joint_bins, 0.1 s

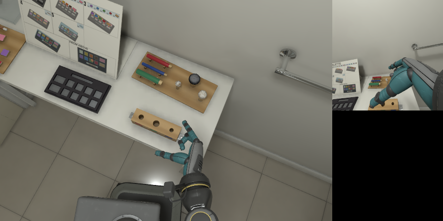R joints 30 -31 -21 123 52 61 -11, 348 -120 329, 50 68 -53, 81 -59 0, 60, tips 13 -11 103, 13 89 104, 5 36 64. Torso joints 524. Camera 229 -115 947, 29 3 -96, 9 -100 0

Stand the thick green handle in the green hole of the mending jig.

128 132 138 124 125 121 137 152 128 132 128 128 123 128 128 128 128 128
